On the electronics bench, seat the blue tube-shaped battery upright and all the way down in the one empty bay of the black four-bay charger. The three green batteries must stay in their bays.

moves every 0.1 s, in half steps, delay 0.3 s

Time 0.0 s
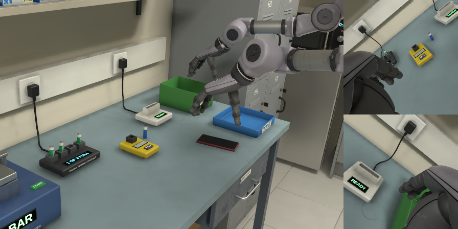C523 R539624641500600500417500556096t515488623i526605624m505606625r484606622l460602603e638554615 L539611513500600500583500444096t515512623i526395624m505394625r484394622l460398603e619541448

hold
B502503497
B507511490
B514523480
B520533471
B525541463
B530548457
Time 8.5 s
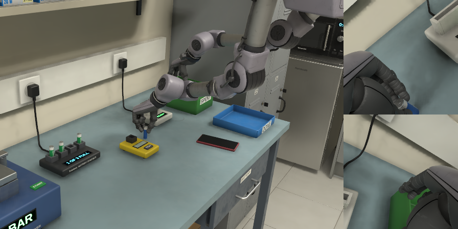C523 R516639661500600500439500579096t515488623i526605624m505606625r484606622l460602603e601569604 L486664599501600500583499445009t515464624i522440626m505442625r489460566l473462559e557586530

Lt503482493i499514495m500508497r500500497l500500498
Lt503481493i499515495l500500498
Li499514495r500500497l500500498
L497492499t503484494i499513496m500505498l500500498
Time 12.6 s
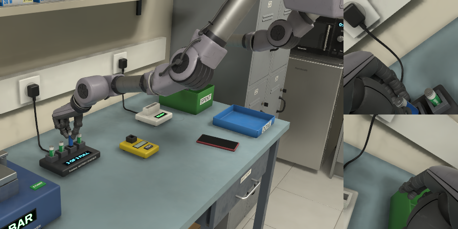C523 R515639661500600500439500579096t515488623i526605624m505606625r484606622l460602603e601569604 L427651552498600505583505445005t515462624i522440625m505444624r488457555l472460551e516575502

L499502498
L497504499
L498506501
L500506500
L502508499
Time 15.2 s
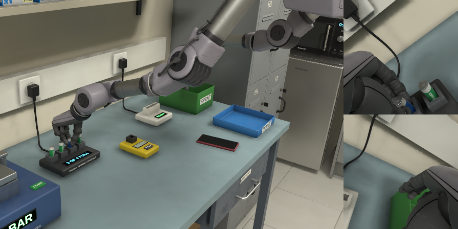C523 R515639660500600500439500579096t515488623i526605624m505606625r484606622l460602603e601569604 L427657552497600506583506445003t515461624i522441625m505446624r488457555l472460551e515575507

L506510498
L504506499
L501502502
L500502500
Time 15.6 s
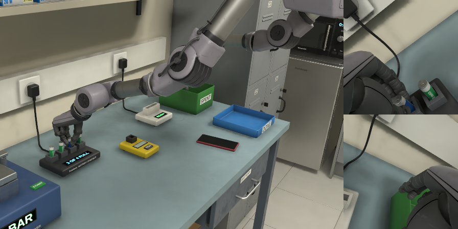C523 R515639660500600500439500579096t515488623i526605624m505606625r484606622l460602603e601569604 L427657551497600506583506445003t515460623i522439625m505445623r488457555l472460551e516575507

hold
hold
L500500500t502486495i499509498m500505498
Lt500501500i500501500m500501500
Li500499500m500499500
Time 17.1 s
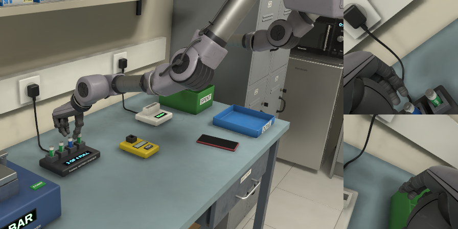C523 R516639661500600500439500579096t515488623i526605624m505606625r484606622l460602603e601569604 L428648551498600505583505445026t515473624i523430625m505433624r488459559l473461554e517575499

L526472485i500499500m500498500
L513488494i500501500r500500501
hold
hold
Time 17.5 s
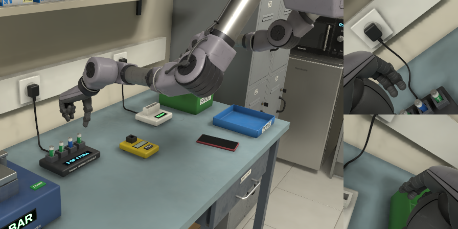C523 R516639660500600500439500579096t515488623i526605624m505606625r484606622l460602603e601569604 L435635546497600505583505445051t515485625i524419625m505420625r489460565l473462559e520572481

hold
hold
hold
hold
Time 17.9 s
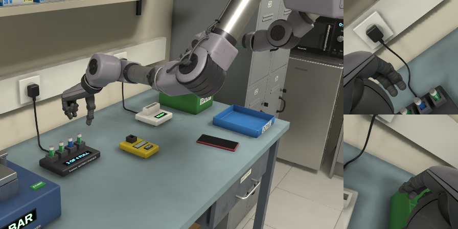C523 R516639661500600500439500579096t515488623i526605624m505606625r484606622l460602603e601569604 L437633545498600505583505445052t515487625i524419625m505420625r489460566l473462559e520571479

hold
hold
hold
hold
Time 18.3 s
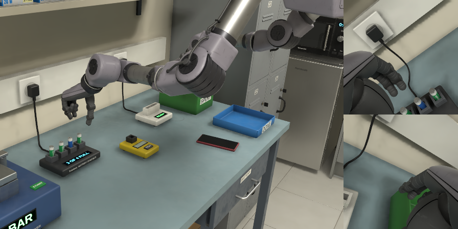C523 R516639661500600500439500579096t515488623i526605624m505606625r484606622l460602603e601569604 L436633545498600505583505445052t515487625i524419625m505420625r489460566l473462559e520571479

hold
hold
hold
hold
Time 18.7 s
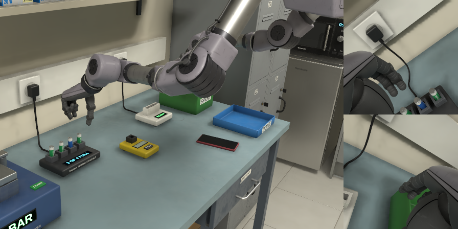C523 R516639661500600500439500579096t515488623i526605624m505606625r484606622l460602603e601569604 L436633545498600505583505445052t515487625i524419625m505420625r489460566l473462559e520571479

done
